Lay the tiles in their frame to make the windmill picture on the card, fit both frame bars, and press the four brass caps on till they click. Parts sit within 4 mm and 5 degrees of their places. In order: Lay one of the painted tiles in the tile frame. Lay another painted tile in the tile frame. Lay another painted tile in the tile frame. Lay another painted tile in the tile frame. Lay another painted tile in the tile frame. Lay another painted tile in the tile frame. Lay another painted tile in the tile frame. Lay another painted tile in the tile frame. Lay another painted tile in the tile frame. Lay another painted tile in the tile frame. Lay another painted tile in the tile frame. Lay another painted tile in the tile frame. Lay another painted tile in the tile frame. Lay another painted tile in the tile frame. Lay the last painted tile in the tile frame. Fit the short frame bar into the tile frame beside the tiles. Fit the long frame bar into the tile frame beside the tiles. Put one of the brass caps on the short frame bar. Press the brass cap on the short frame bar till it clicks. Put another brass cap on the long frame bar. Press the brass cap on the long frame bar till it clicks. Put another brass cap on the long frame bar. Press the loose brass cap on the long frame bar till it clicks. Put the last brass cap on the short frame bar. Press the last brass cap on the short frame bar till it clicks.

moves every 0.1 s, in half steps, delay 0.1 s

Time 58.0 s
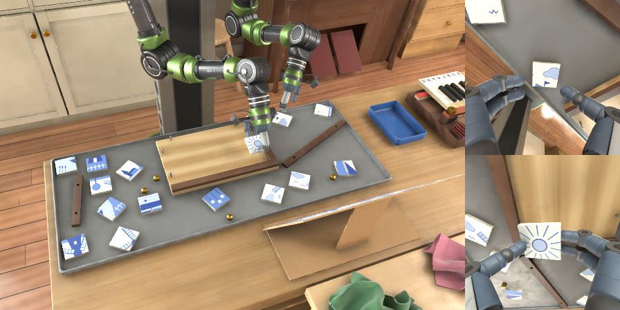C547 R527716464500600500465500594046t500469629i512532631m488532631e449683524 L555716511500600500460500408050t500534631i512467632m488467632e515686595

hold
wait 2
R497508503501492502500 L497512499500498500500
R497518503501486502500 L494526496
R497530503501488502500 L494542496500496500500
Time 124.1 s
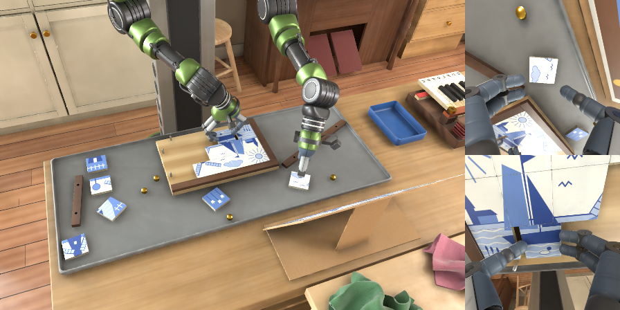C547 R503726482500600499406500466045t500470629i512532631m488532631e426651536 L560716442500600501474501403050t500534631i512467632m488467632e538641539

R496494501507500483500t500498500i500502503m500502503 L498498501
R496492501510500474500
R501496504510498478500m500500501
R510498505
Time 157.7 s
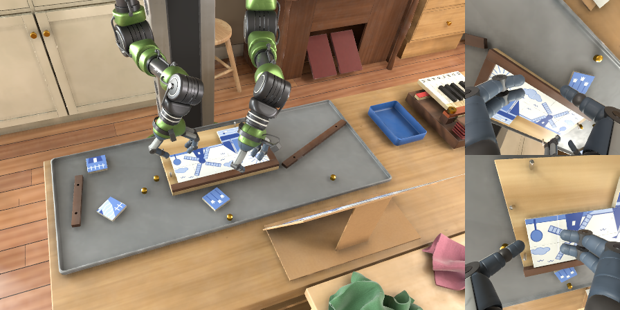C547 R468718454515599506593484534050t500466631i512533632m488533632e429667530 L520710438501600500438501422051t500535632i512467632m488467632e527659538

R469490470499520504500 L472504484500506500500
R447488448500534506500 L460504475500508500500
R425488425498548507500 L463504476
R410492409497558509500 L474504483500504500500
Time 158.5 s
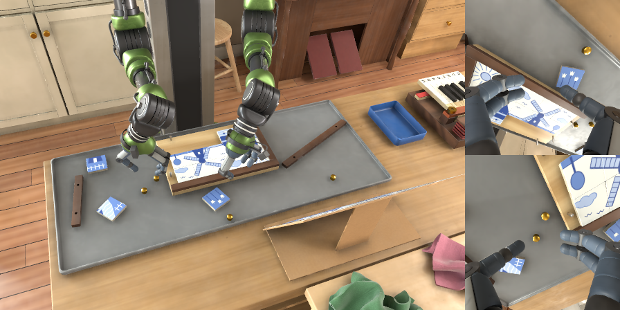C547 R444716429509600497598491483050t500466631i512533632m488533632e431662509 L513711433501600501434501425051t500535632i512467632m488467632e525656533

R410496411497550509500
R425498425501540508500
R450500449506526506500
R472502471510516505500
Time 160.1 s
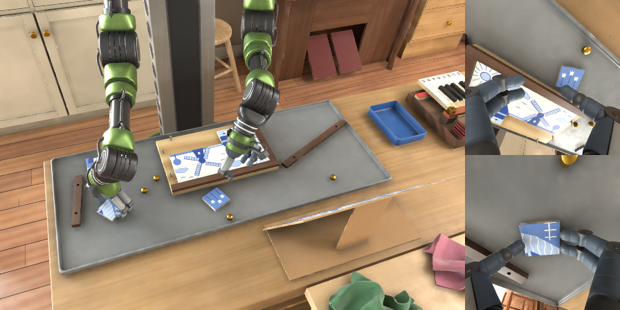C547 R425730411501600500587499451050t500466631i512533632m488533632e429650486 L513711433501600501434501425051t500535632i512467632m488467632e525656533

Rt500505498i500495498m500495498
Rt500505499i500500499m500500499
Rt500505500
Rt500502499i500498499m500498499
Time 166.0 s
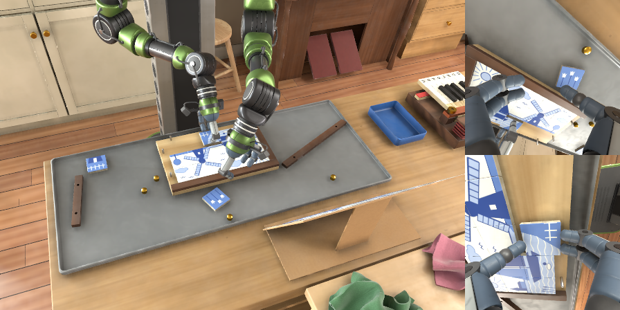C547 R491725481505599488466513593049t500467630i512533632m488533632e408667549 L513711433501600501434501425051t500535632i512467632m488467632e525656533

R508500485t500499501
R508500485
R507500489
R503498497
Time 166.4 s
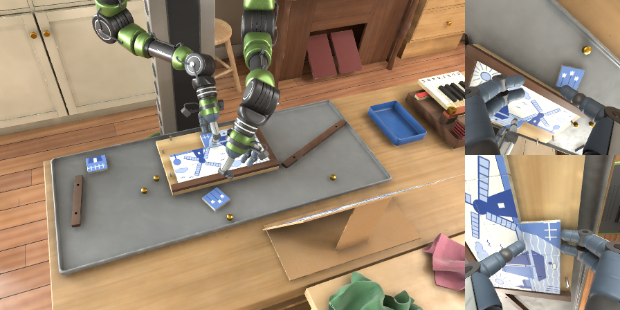C547 R492725478506599486466515593051t500466631i512534633m488534633e409667548 L513711433501600501434501425051t500535632i512467632m488467632e525656533

R499490504
R496482508m500498499
R496472508
R496466508
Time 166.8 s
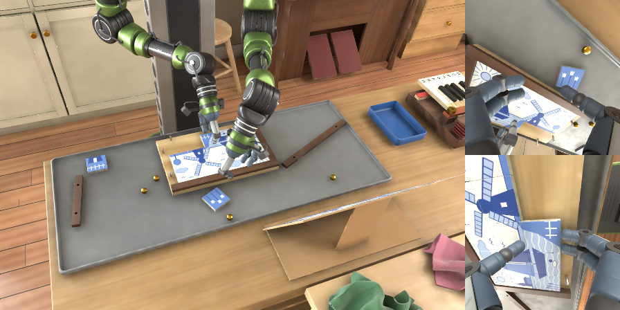C547 R492723479506599486466515593050t500466631i512534633m488533632e409667549 L513711433501600501434501425051t500535632i512467632m488467632e525656533

R496466508
R497472505
R499482504
R499492503
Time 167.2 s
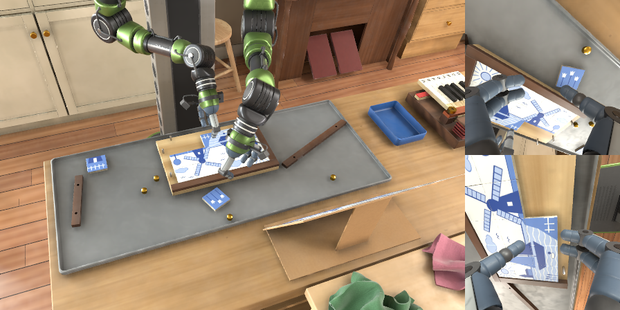C547 R491718480506599486466515593050t500466631i512534633m488533632e408667549 L513711433501600501434501425051t500535632i512467632m488467632e525656533

hold
hold
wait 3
R494498500500504500500 L495500497500502500500
R482496495500510500500 L487504492
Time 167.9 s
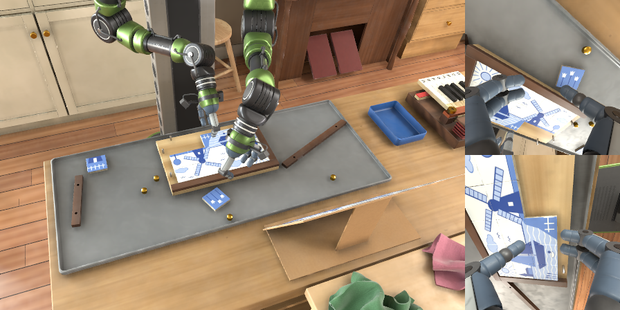C547 R491718480506599486466515593050t500466631i512534633m488533632e408667549 L513711433501600501434501425051t500535632i512467632m488467632e525656533

R449492485504524499500 L468510479500506500500
R414490473505542496500 L449516466500508500500
R376492460509562495500 L436520458500512500500
R350496452511578494500 L433520456501512502500
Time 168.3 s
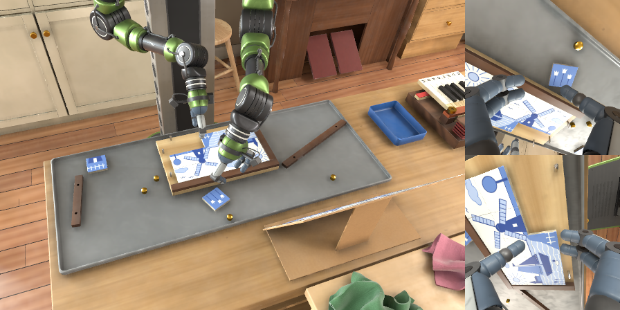C547 R477716475505599489489512599050t500466631i512534633m488533632e406666554 L505714428501600501431502428051t500535632i512467632m488467632e522652526

R335498446511588494500 L450514468
R329498446510594497500 L469508481498504501500
R329498446510596499500 L487502494498502501500
R329496446511598501500
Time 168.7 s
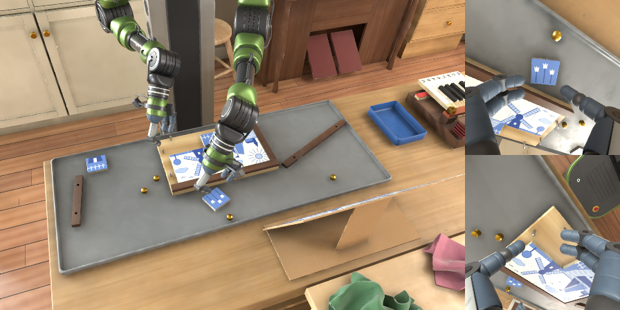C547 R447716466504600494543504590050t500466631i512534633m488533632e411665561 L498716423501600501428501431051t500535632i512467632m488467632e519647520

R329498446509598501500
R333498445509594503500
R348498452508582504500
R373496459506566504500
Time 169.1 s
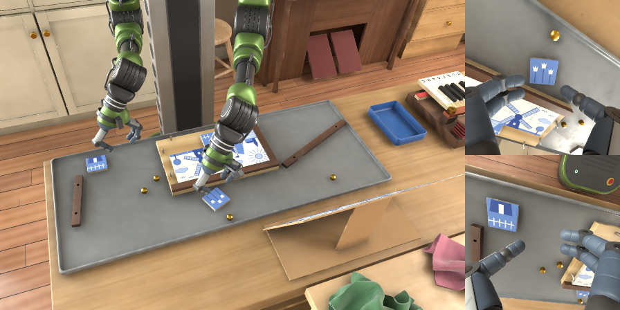C547 R421716457503600498582499557050t500466631i512534633m488533632e419667555 L498716423500600501428501431051t500535632i512467632m488467632e519647520

R414496473504544505500
R449496485504526505500
hold
hold
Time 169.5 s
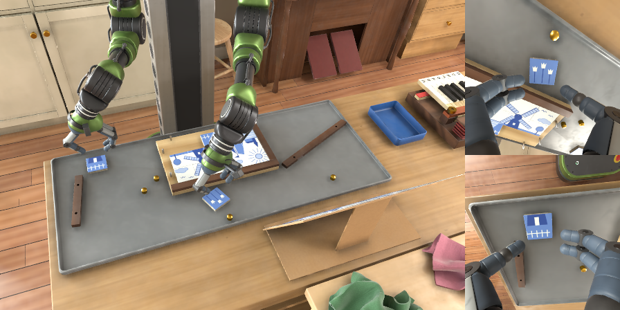C547 R406716452501600500594499534050t500466631i512534633m488533632e422668545 L498716423500600501428501431051t500535632i512467632m488467632e519647520

hold
R500498500
hold
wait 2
L503532503
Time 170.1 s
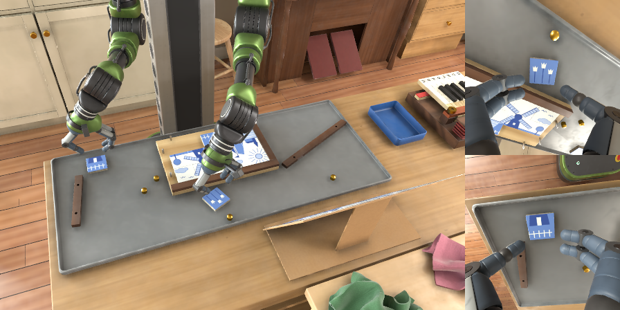C547 R406716452500600500594500533050t500466631i512534633m488533632e422668544 L498716423500600501428501431051t500535632i512467632m488467632e519647520

L505562503
L506570504
L503556503497500499500
L501538502
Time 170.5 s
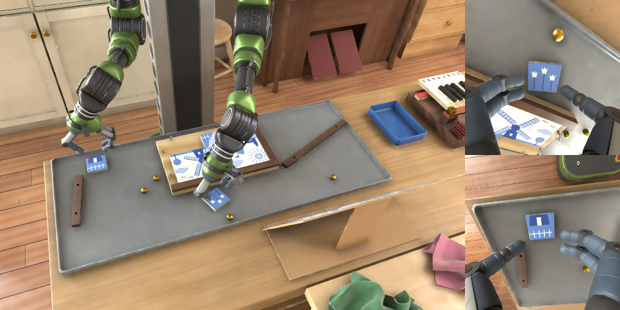C547 R406716452500600500594500533050t500466631i512534633m488533632e422668544 L498726423500600501428501431051t500535632i512467632m488467632e519644517

L499526504
L501514504
L501506502t500496498i500504499m500504498
Lt500495498i500505499m500505498
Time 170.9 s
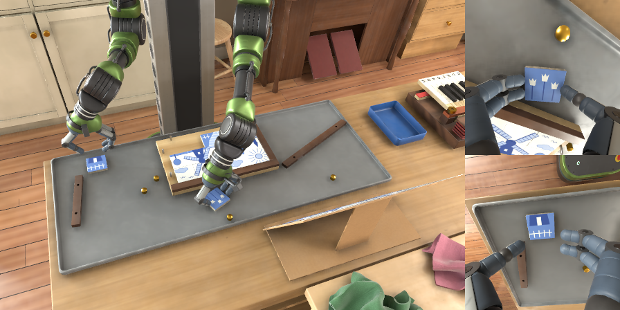C547 R406716452500600500594500533050t500466631i512534633m488533632e422668544 L498731423501600500428501431050t500534631i512467632m488467632e519643515

L501502504
Lt500496499i500499500m500499500
Lt500498499i500500499m500500499
Lt500494498i500503499m500503499
Lt500490496i500507498m500507498
Lt500489496i500508498m500508498
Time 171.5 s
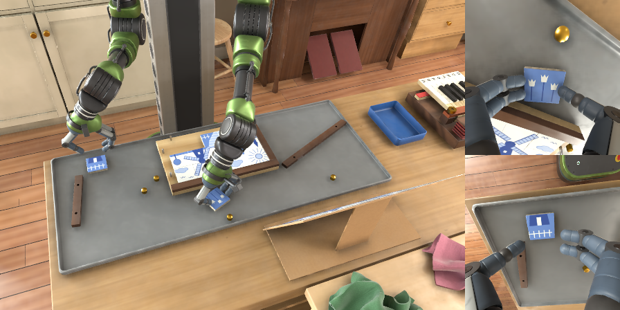C547 R406716452500600500594500533050t500466631i512534633m488533632e422668544 L498731423501600500428501431045t500530629i512468631m488468631e519643515

Li500509497m500509497
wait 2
L501500504
L501498504
L501496504
hold
L501494504
L501492504
L501490504
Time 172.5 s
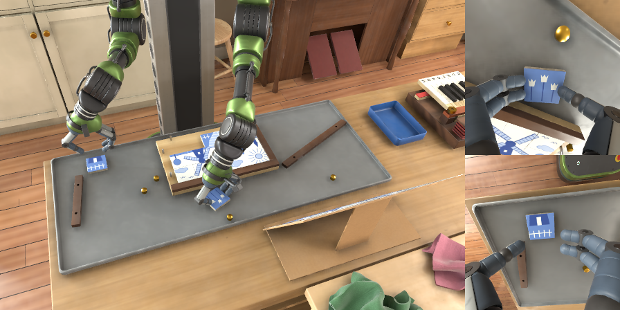C547 R406716452500600500594500533050t500466631i512534633m488533632e422668544 L498730423501600500428501431045t500530629i512468631m488468631e519643516

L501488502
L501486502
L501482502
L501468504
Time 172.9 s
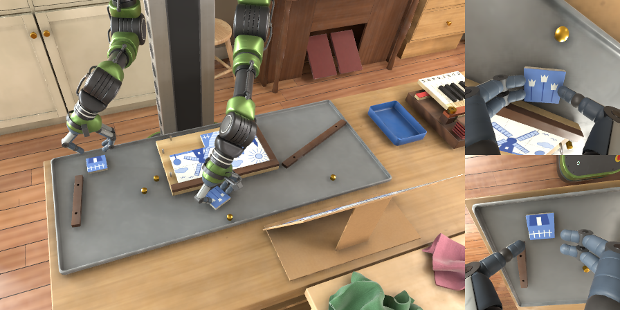C547 R406716452500600500594500533050t500466631i512534633m488533632e422668544 L498729423501600500428501431045t500530629i512468631m488468631e519644517

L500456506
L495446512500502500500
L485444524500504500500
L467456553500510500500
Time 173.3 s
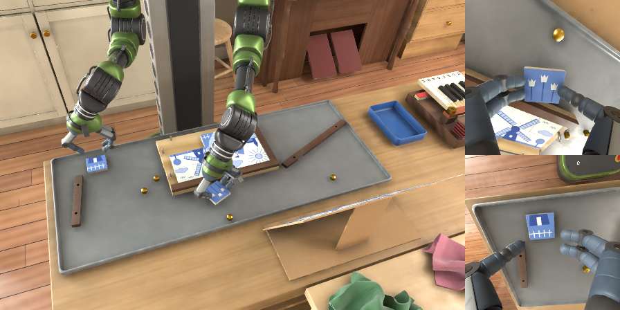C547 R406716452500600500594500533050t500466631i512534633m488533632e422668544 L498722423501600500427501431045t500530629i512468631m488468631e519647520

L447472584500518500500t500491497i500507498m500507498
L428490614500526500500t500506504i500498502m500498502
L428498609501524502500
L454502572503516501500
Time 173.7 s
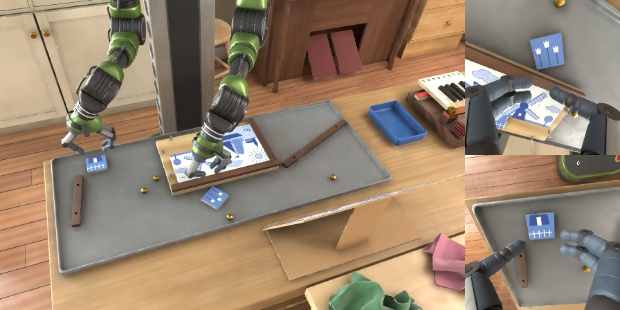C547 R406716452500600500594500533050t500466631i512534633m488533632e422668544 L488716439501600499420500440028t500522627i512476629m488476629e517658537

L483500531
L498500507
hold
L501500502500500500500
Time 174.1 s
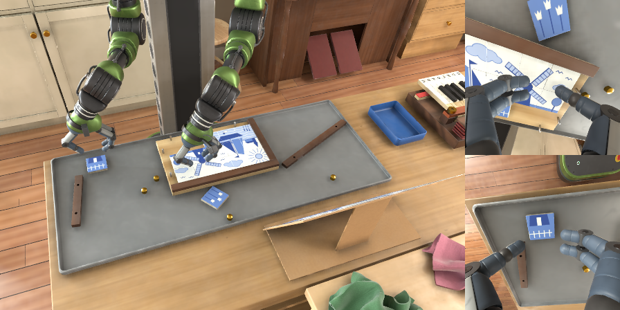C547 R406716452500600500594500533050t500466631i512534633m488533632e422668544 L484717445501600500417501444036t500527630i512474630m488474630e517659539

hold
Lt500502500i500498500m500498500
L501496504498504501500t500507502i500493502m500493502
L504496505498508501500
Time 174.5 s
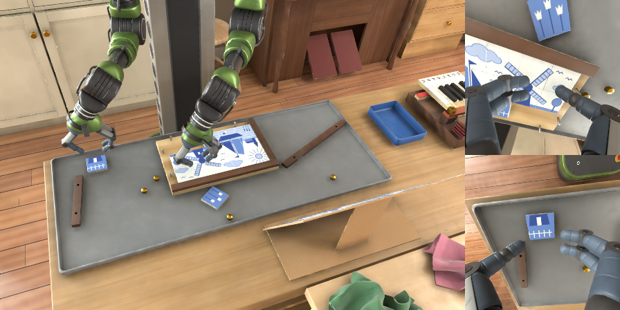C547 R406716452500600500594500533050t500466631i512534633m488533632e422668544 L484717445501600500417501444038t500528630i512473630m488473630e517659539

L506494513496526501500t500505501
L509494522494548502500
R504498501498502501500 L514490531490574501500
R512496498496508501500 L517486539485594499500
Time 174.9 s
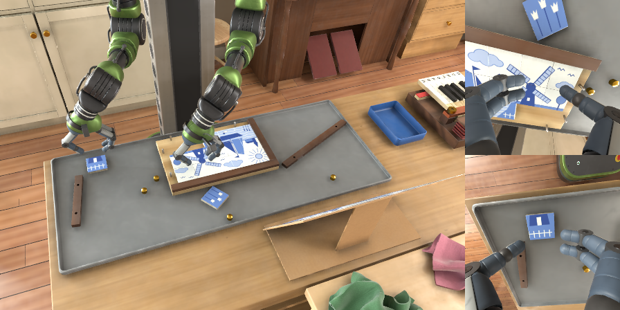C547 R406716452500600500594500533050t500466631i512534633m488533632e422668544 L485716447500600497408499462049t500534631i512467632m488467632e518660541

R534494493490522501500 L518482543476606497500
R558490485483540499500 L519480546467610496500
R589484477470562493500 L518478549461610491500
R613478472459578484500 L519476551455610485500
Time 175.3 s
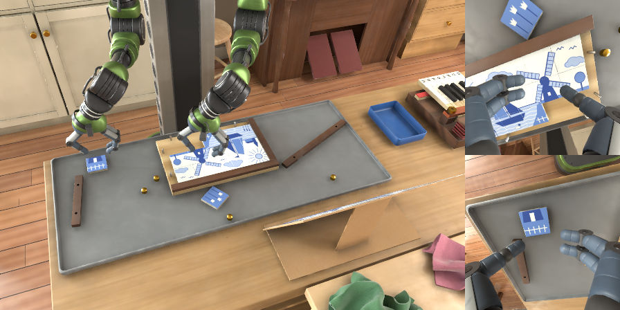C547 R413715450500600493599501517050t500466631i512534633m488533632e422668542 L488713454496598482403501525050t500534631i512467632m488467632e521662546

R626478468456588474500 L520476550453608477500
R631480464460594462500 L520476550451606472500
R633482463466594448500 L520478548452604463500
R633482463469592436500 L517480547457600457500
